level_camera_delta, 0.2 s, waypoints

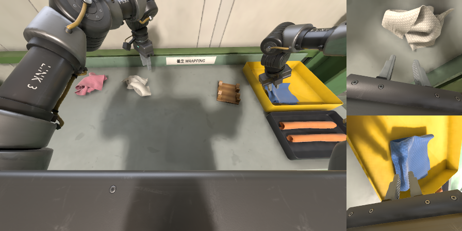R 542 449 461, 58 82 2, 82 -58 2, 20. L -144 387 564, 0 100 0, -64 0 77, 40. Base. Head 0 58. Camera 513, 0 85 53, 100 0 0

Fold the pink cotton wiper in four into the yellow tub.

R464469498499499499500 L500499500500501500499 B499500499
